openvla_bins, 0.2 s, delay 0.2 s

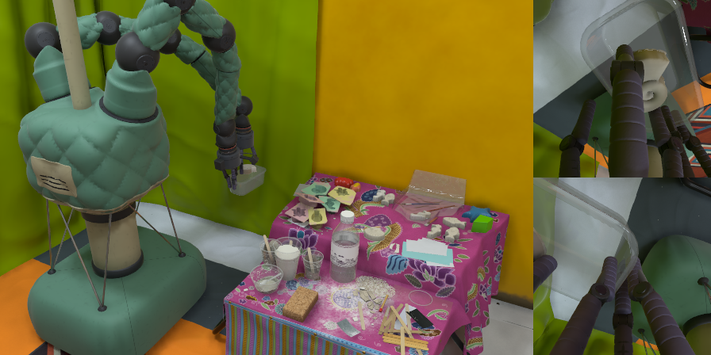R -125 28 1780, 8 84 53, 39 46 -79, 12. L -90 -41 1848, -1 89 45, 80 28 -54, 67. Camera 948, -1 -89 -45

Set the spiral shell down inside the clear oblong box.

128 128 128 128 128 128 0 128 135 131 128 128 128 69
